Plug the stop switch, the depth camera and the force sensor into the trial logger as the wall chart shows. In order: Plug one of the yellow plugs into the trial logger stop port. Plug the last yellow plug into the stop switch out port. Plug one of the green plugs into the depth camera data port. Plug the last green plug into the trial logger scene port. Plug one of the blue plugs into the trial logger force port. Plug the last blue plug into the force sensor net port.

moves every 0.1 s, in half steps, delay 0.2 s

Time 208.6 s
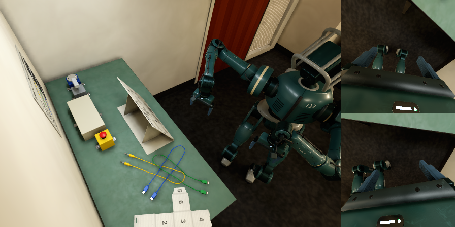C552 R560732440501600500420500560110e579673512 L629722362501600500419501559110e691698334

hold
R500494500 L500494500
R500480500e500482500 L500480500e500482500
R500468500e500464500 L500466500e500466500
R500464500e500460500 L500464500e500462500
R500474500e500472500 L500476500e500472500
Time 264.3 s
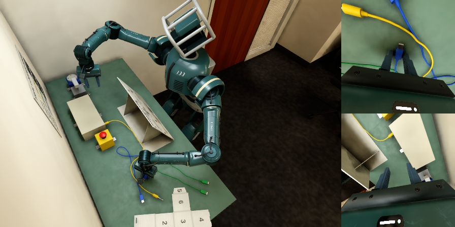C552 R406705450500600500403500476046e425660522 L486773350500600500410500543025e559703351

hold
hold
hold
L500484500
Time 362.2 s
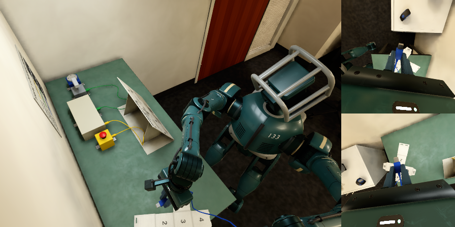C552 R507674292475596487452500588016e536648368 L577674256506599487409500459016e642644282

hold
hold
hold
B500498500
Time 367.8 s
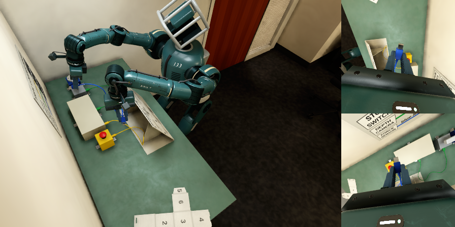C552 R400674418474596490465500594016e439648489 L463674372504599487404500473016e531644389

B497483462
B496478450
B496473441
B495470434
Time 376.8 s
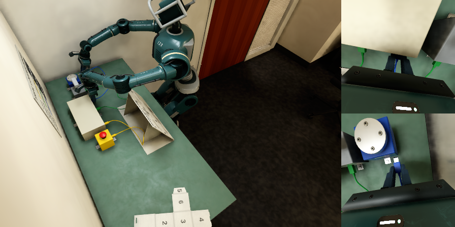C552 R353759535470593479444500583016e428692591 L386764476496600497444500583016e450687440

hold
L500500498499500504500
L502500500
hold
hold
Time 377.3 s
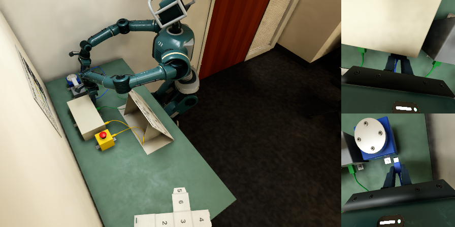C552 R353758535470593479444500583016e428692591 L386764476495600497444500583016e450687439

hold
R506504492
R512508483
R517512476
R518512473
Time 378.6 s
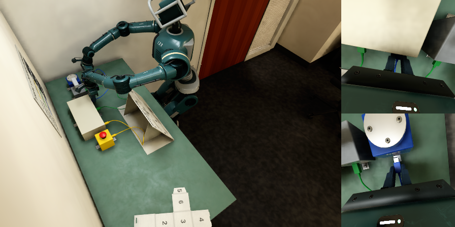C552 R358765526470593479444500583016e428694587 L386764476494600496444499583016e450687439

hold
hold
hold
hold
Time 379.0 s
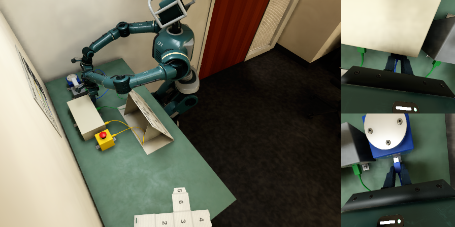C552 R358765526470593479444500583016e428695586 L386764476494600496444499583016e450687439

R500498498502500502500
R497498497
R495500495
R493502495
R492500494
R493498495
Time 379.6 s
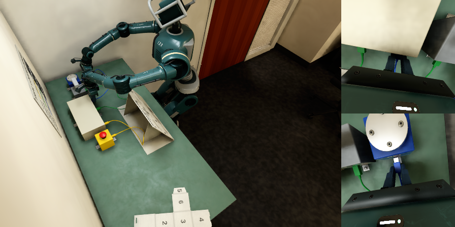C552 R357764525469593480444499583016e428695585 L386764476494600497444499583016e450687439

R490500494
R490504492
R492502494
R492502494
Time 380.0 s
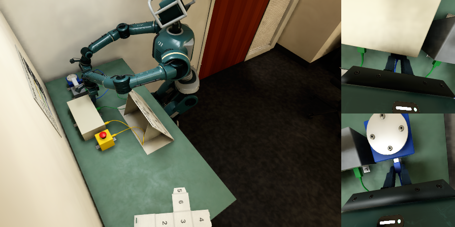C552 R356764524470593480444499583016e429695582 L386764476494600496444499583016e450687439

R490504492
R490504492
R490504492
R492504492
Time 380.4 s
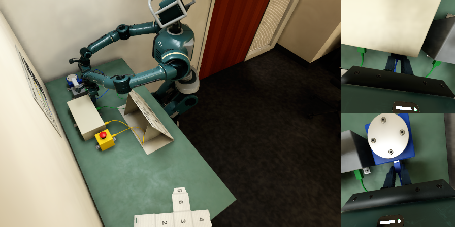C552 R354764524470593480444499583016e429696579 L386764476493600496444499583016e450687439

R490504490
R487504489
R500502498498500502500 L498502500500500500500
hold
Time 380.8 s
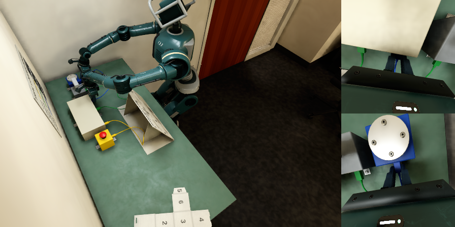C552 R354764523470593481444499583016e430697577 L387764476493600496444499583016e450687439

L500502498
hold
hold
hold
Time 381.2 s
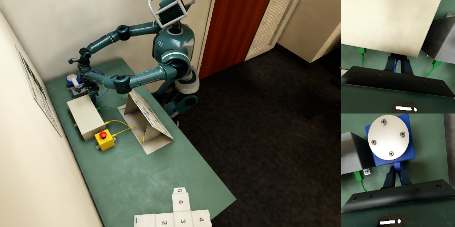C552 R354764523469593481444499583016e429696578 L387764476493600497445499583016e450687439

R502502498498500500500
R504502499
hold
hold
hold
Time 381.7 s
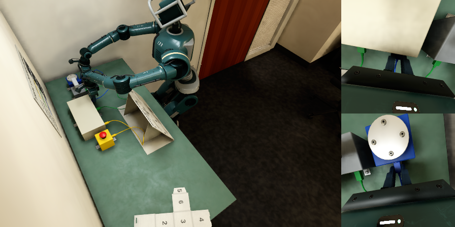C552 R354764523469593480444499583016e429696579 L387764476493600497444499583016e450687439

R500500500500500500500 L500500500
hold
hold
hold
R500500500500500500515 L500500500500500500515
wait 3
R500492500 L500492500
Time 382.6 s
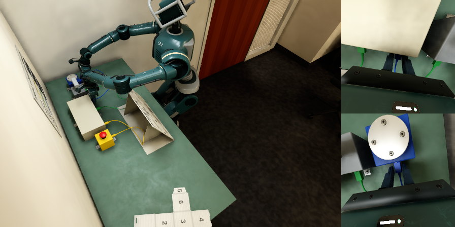C552 R354764523468593480444499583027e429696580 L387764476493600496444499583026e450687439

R504472501502498498500 L500472500
R509446504502498498504 L503446503500500500504
R518422508503500495500 L512418509
R527404512504500491508 L520400516500500498505e510444490
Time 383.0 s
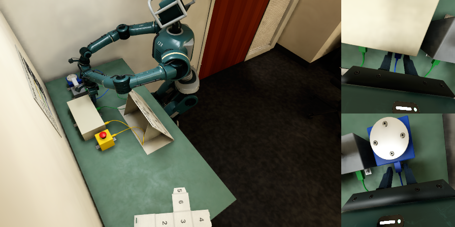C552 R354762523469593480444499583031e429695580 L386762476493600497444499583031e450686438

R537396516506500488500 L527392520
R539396520508500488512e502434528 L530392524500500498504
R539398518508500488500e507436523 L532394523
R539406516506498488508e506444515 L530402522
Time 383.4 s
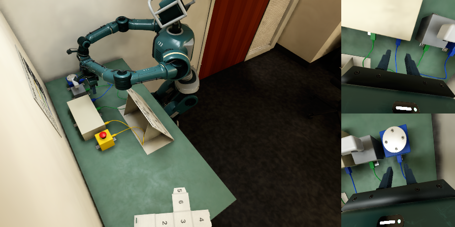C552 R360742526474595483444500583031e428683588 L390741479494600496444500583039e452675436

R534420515504498491500 L523416519
R525436513505500493500 L518436514500500498503
R516454509 L515454511
R511470504502500498500 L510468508
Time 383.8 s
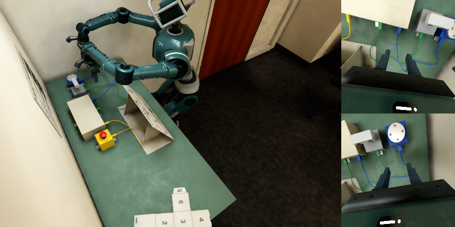C552 R368722529481597487444500583045e429671592 L396720484494600496444500583043e455665435

R507488503
R502496500500500500504
hold
L500500498
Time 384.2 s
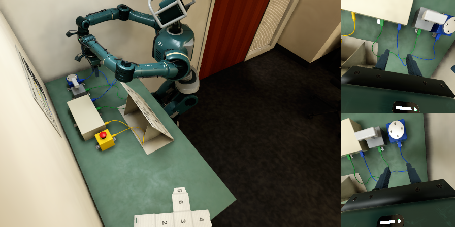C552 R370715531483598488444500583045e430668593 L399713485494600496444500583046e456662436

R500502500500500500497
hold
hold
hold
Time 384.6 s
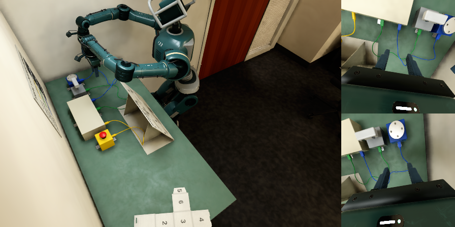C552 R370715531483598488444500583049e430668593 L399713485495600496444500583046e456662436

hold
hold
hold
hold
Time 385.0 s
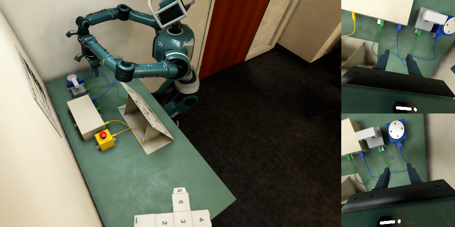C552 R370715531483598488444500583046e430668593 L399713485495600496444500583046e456662436

hold
hold
hold
hold
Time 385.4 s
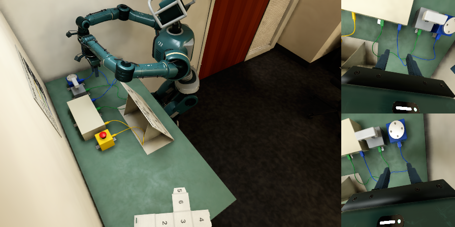C552 R370715531483598488444500583046e430668593 L399713485494600496444500583046e456662436

done
